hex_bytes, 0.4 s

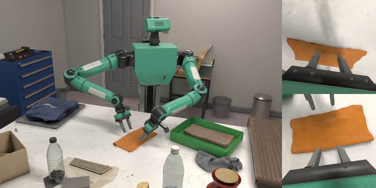R -76 839 1560, 36 90 -26, -61 1 -79, 50. L 42 838 1465, -37 89 27, -60 -1 -80, 53. Base. Camera 1687, 1 35 94, 100 -2 0

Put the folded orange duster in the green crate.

80981C8C58008008008BB7FE7EA8C7800800800853800800800
